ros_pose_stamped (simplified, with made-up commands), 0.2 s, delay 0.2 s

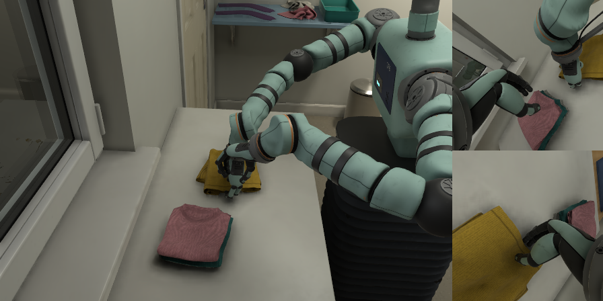R 507 159 822, 32 -44 -84, -11 86 -49, 27, tips 13 20 104, 17 59 105, 3 59 105. L 486 303 977, 13 -6 -99, -90 41 -14, 28, tips 12 -19 104, 17 -60 105, 3 -60 105. Base. Camera 451 1002 1542, 7 -81 -58, -100 -9 1
right_pose: {position: {x: 0.5075, y: 0.1594, z: 0.8222}, orientation: {x: -0.095, y: 0.954, z: -0.245, w: 0.143}}
right_gripper: {position: 0.0267}
right_thumb: {thumb_x: 0.0129, thumb_y: 0.0200, thumb_z: 0.1044}
right_index: {index_x: 0.0174, index_y: 0.0590, index_z: 0.1051}
right_middle: {middle_x: 0.0035, middle_y: 0.0595, middle_z: 0.1050}
left_pose: {position: {x: 0.4860, y: 0.3034, z: 0.9772}, orientation: {x: -0.539, y: 0.839, z: -0.060, w: 0.041}}
left_gripper: {position: 0.0278}
left_thumb: {thumb_x: 0.0124, thumb_y: -0.0193, thumb_z: 0.1042}
left_index: {index_x: 0.0174, index_y: -0.0595, index_z: 0.1052}
left_middle: {middle_x: 0.0034, middle_y: -0.0599, middle_z: 0.1048}
base: {forward: 0.0000, left: 0.0000, turn_left: 0.000}

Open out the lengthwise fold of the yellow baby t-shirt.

right_pose: {position: {x: 0.5084, y: 0.1508, z: 0.8207}, orientation: {x: -0.097, y: 0.949, z: -0.263, w: 0.145}}
right_gripper: {position: 0.0045}
right_thumb: {thumb_x: 0.0139, thumb_y: 0.0376, thumb_z: 0.0993}
right_index: {index_x: 0.0174, index_y: 0.0466, index_z: 0.1021}
right_middle: {middle_x: 0.0035, middle_y: 0.0533, middle_z: 0.1030}
left_pose: {position: {x: 0.4861, y: 0.3036, z: 0.9774}, orientation: {x: -0.540, y: 0.838, z: -0.060, w: 0.040}}
left_gripper: {position: 0.0280}
left_thumb: {thumb_x: 0.0126, thumb_y: -0.0191, thumb_z: 0.1042}
left_index: {index_x: 0.0174, index_y: -0.0601, index_z: 0.1052}
left_middle: {middle_x: 0.0034, middle_y: -0.0600, middle_z: 0.1048}
base: {forward: 0.0000, left: -0.0001, turn_left: 0.000}
